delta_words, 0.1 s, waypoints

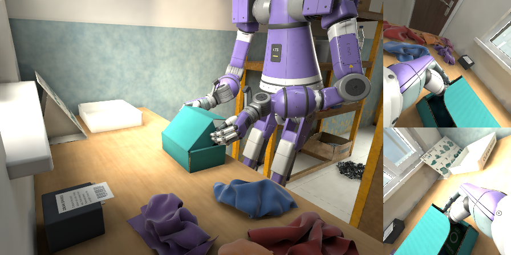R -26 291 961, -41 40 -82, -85 16 51, 1, tips 15 37 124, 21 52 124, 2 54 126, -12 50 119. L 81 291 776, -91 41 4, -3 -15 99, 1, tips 13 -38 124, 18 -53 125, 4 -55 126, -13 -52 121. Base. Camera 1155, 1 33 94, 100 -2 0

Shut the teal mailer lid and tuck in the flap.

R right 4 down 6 near 3 ccw 2 tipright 1 close 1t504529487i499487495m503486492r500499499 L left 1 down 5 away 4 tipaway 1 cw 2 close 1t507468485i501515494m501514492r500501500 B500500500
